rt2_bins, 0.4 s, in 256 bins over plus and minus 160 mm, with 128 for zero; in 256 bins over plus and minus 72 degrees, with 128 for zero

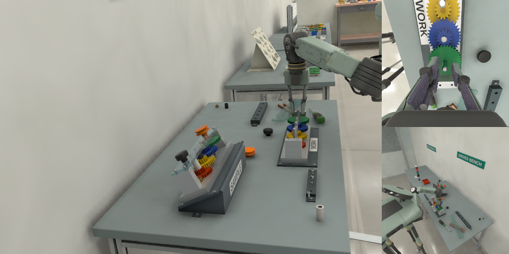R 544 -32 116, 0 0 -100, 95 -32 0, 24. Base. Camera 855 1407 568, 6 -95 -32, -99 -3 -11

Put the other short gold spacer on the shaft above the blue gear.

0 128 128 147 128 128 128 203 128 128 128
